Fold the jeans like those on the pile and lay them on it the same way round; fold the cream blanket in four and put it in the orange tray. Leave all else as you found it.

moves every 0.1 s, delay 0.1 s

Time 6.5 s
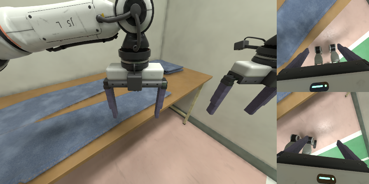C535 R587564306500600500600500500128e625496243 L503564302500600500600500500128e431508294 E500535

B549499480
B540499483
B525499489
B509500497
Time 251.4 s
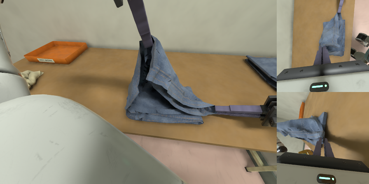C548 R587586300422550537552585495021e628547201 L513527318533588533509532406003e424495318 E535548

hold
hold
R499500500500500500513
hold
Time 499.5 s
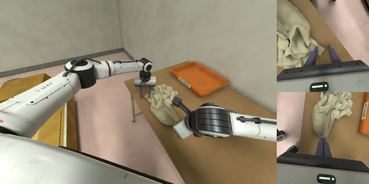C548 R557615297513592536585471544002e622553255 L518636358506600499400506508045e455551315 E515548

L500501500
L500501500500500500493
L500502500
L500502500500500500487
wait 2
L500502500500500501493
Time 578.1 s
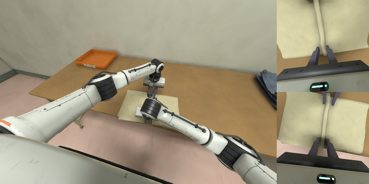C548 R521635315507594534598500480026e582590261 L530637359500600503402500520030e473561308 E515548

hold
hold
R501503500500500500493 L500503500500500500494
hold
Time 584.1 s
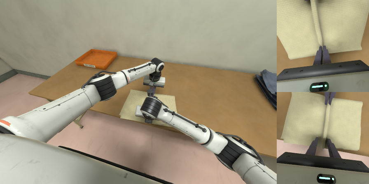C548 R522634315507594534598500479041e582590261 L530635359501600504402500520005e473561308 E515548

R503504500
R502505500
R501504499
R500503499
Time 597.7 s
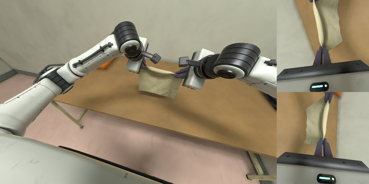C548 R555575344494569572531433567006e621547257 L513574361523574563468567433005e431557313 E515548

L501500500
hold
hold
hold
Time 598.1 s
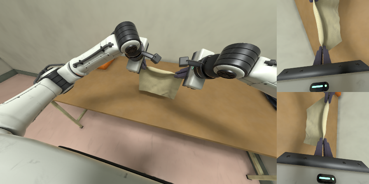C548 R555575344494569572532433567006e621547257 L514574361523574563468567433005e431557313 E515548

hold
hold
hold
hold
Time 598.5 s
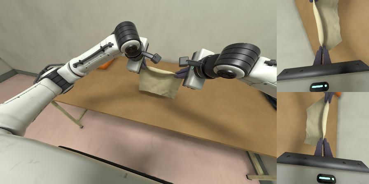C548 R555575344494569572532433567006e621547257 L514574361523574563468567433005e431557313 E515548

hold
hold
hold
hold
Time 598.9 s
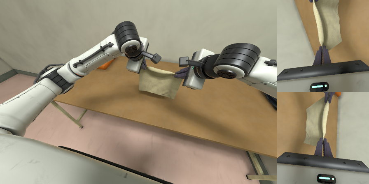C548 R555575344494569572532433567006e621547257 L514574361523574563468567433005e431557313 E515548

hold
hold
B500500501
B500500505
B501500512
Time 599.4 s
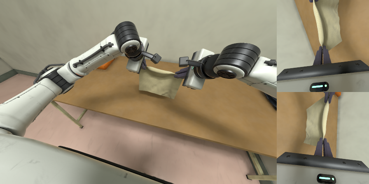C548 R555575344494569572532433567006e621547258 L514574361523574563468567433005e431557313 E515548

B502500520
B503500526
R499500501 L499500500 B504500532
B505500539
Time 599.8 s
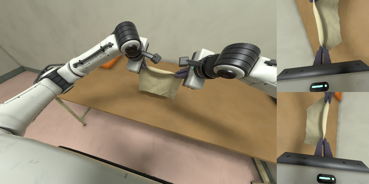C548 R555575344494569572532433567006e621547259 L514574361523574563468567433005e430557312 E515548

L499500500 B506500545
R499500500500500500495 B507500550
L499500500 B507501556
B507501561
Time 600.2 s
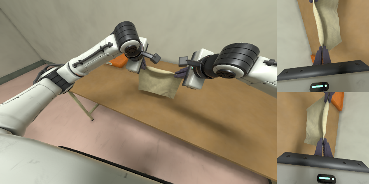C548 R555575345493569572532433568006e620547261 L513574361523574563468567433005e429557312 E515548

B508501565
B509500569
B509500573
R499500500501499500500 B509501576
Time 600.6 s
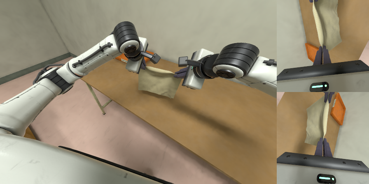C548 R555575345493570572532433568004e620547262 L513574361523574563468567433005e428557311 E515548

R499499500 B510501579
L499500500 B510501581
B510501583
B510501584
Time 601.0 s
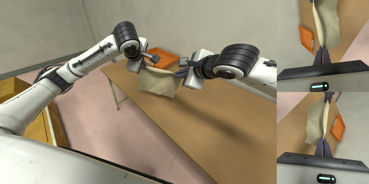C548 R555575345493569572531433567004e620547262 L513574361523574563468567433005e427558311 E515548

B510500584
B510500584
B511501583
B511501582
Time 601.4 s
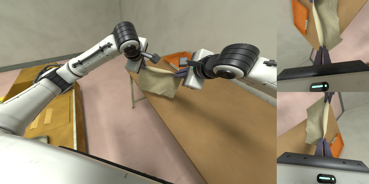C548 R555575345493569572531433567004e620547262 L513574361523574563468567433005e427558311 E515548

R499500500 B510501580
B509501578
B509501575
B509500572
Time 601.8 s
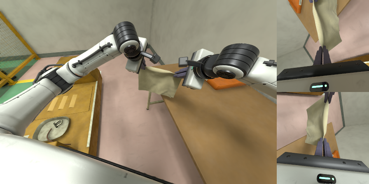C548 R555575345493569572531433567004e620547261 L513574361523574563468567433005e428558311 E515548

B508500568
B508500563
B507501558
B507501554
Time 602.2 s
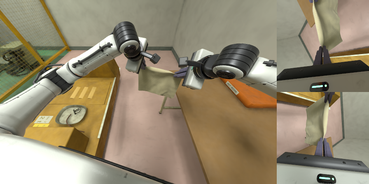C548 R555575345493569572531433567004e620547260 L513574361523574563468567433004e429558312 E515548

R501500499 B506500549
L501499500 B505500542
R501499499500500500500 B504500536
B504500530
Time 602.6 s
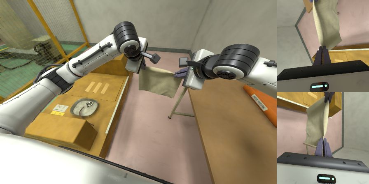C548 R555575345493569572531433567004e621547259 L513574361523574563468567433004e430557312 E515548

R500500500 B503500523
R501500500 B502500516
R502500499 L501500499 B501500510
B502500504
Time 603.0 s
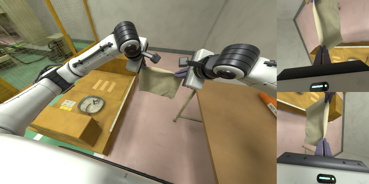C548 R555575345493569572531433567004e621547257 L513574361523574563468567433004e431557313 E515548

R500500500 L501500500 B506500500
B513500499
B521500500
B530500501
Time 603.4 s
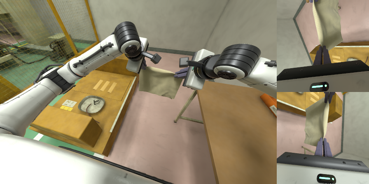C548 R555575345493569572531433567004e622547259 L514574361523574563468567433004e432557315 E515548

B538500501
B544500500
B550500500
B556500500
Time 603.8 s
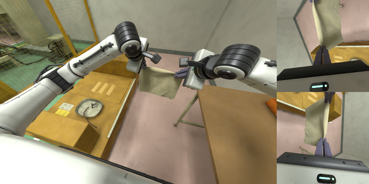C548 R555575345493569572531433567004e622547260 L514574361523574563468567433004e432557316 E515548

B561500500
B564500501
B567500501
B569500500
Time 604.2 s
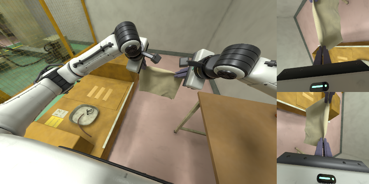C548 R555575345493569572531433567004e621547257 L514574361523574563468567433004e431557313 E515548

B570500500
B570500501
B569500501
B567500500
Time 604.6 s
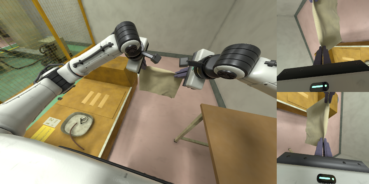C548 R555575345493569572531433567004e622547261 L514574361523574563468567433004e432557317 E515548

B564500500
B560500500
B555500501
B549500501
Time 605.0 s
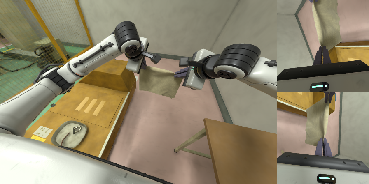C548 R555575344493569572531433567004e622547260 L514574361523574563468567433004e432557316 E515548

B543500500
B536500500
B528500500
B520500500
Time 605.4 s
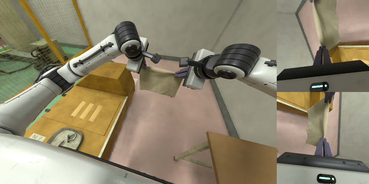C548 R555575344493569572531433567004e622547258 L514574361523575563468567432004e432557314 E515548

B513500500
hold
B501500496
B501500490
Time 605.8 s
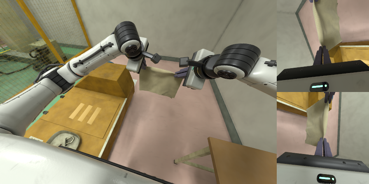C548 R555575344493569572531433567004e622547256 L514574361523574563468567433004e432557313 E515548

B504500483
B506500476
R501500500 B507500469
L501500499 B508500463
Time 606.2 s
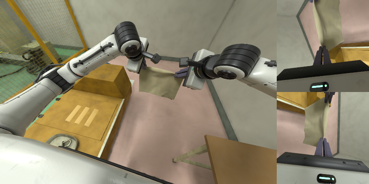C548 R555575344493569572531433567004e622547256 L514574361523574563468567433004e433557314 E515548

R501500499500501500500 B509500457
L501500500 B511499451
B512499446
R501500500 B513499441
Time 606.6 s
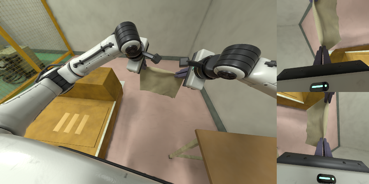C548 R555575344494569572532433567004e623547255 L514574361523574563468567433004e434557315 E515548

B513500436
B514499432
L501500500 B515499428
B516499425
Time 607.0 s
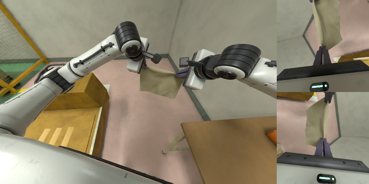C548 R556575344494569572532433567004e623547254 L514574361523574563468567433004e435557316 E515548

R501500500 B517499422
L500499500501501499500 B518499419
B518499417
L500500500500500500500 B517498417
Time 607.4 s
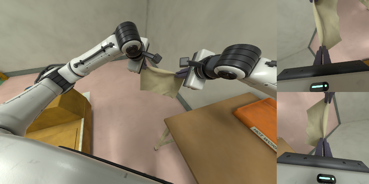C548 R556575344494569572532433567004e623547254 L514574361524574563468567433004e435558316 E515548

B517498416
B518499416
B518499416
B518499418
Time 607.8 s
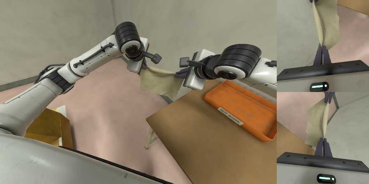C548 R556575344494569572532433567004e623547254 L514574361523574563468567433004e435558316 E515548

B517499419
B517499421
B516498424
B515499428
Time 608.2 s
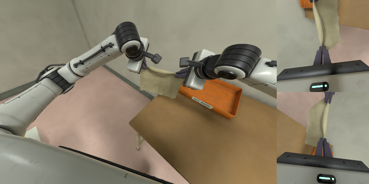C548 R556575344494569572532433567004e623547254 L514574361523574563468567433004e435558316 E515548

B515499431
L499499499 B514499435
B513499440
B511500445
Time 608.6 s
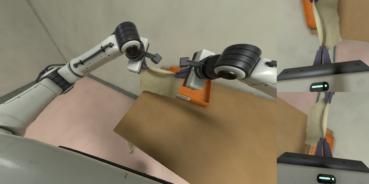C548 R556575344494569572532433567004e622547257 L514574361523574563468567433004e432557313 E515548

B510500450
R499499500 L499500500 B510500456
L499500500 B509499462
B507499468
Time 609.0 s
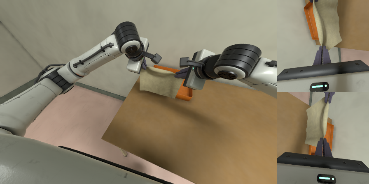C548 R556575344494569572532433567004e622547256 L514574361523574563468567433004e433558314 E515548

B505500475
R499499499 B504500482
L499500500 B502500488
R499500501 L499500500
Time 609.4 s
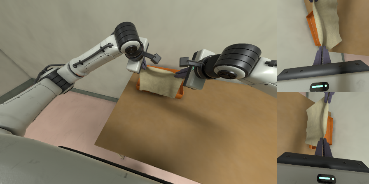C548 R555575344494569572532433567004e622547257 L514574361523574563468567433004e432558313 E515548

hold
hold
hold
hold
